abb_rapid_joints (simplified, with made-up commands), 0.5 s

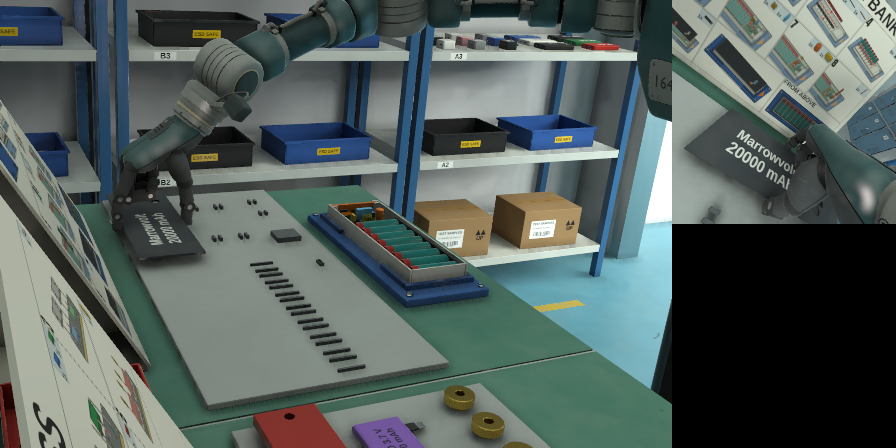R joints 85 37 -105 57 76 -38 33, 747 -255 27, 1 0 -100, 100 -1 1, 52, tips 15 1 125, 15 93 126, 6 44 71, -10 40 64, -21 39 57. Torso joints 665. Base. Camera 987 770 419, -42 -84 -35, -90 43 7
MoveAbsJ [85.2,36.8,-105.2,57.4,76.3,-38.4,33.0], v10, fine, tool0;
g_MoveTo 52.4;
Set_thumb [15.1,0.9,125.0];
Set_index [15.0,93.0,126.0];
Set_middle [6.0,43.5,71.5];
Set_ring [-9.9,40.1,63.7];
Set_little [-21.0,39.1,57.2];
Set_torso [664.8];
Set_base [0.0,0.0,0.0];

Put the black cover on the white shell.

MoveAbsJ [87.4,38.0,-104.5,59.8,76.2,-41.0,33.2], v50, fine, tool0;
g_MoveTo 37.7;
Set_thumb [15.1,12.0,125.8];
Set_index [15.3,82.3,126.9];
Set_middle [6.0,43.6,66.5];
Set_ring [-9.8,40.0,58.8];
Set_little [-20.6,39.1,53.0];
Set_base [-0.1,0.0,0.0];
